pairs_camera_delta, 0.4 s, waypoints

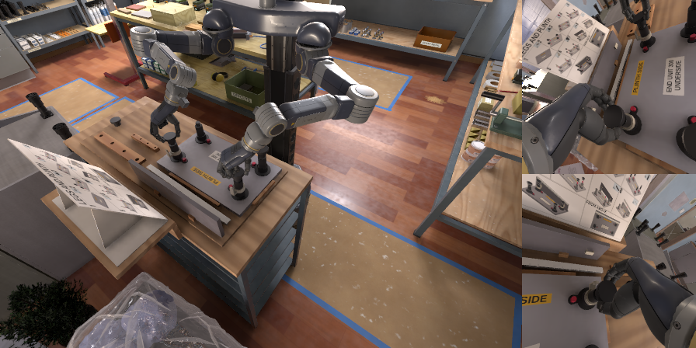R -349 -144 956, 4 67 74, -92 32 -23, 41, tips 16 17 124, 24 72 126, 7 74 125, -10 42 56, -22 42 51. L -80 -4 815, 4 66 75, 100 -9 3, 41, tips 15 -16 124, 24 -74 126, 6 -71 125, -10 -42 56, -22 -42 51. Base. Camera 1605, -4 -67 -75

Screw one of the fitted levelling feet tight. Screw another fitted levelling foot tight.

R: position x=+0 y=-1 z=+2 rotation rx=+2.4 ry=+31.5 rz=+35.7 grip=-15 thumb thumb_x=-1 thumb_y=+15 thumb_z=-3 index index_x=-1 index_y=-8 index_z=-1 middle middle_x=-1 middle_y=-8 middle_z=-2 ring ring_x=+0 ring_y=+1 ring_z=-1 little little_x=+0 little_y=+0 little_z=+0 | L: position x=+0 y=+0 z=+2 rotation rx=+1.8 ry=+29.8 rz=+33.2 grip=-15 thumb thumb_x=+0 thumb_y=-10 thumb_z=-1 index index_x=-1 index_y=+9 index_z=-1 middle middle_x=+0 middle_y=+5 middle_z=-1 ring ring_x=+0 ring_y=+0 ring_z=+0 little little_x=+1 little_y=+1 little_z=+0 | base forward=+0 left=+0 turn_left=+0.0
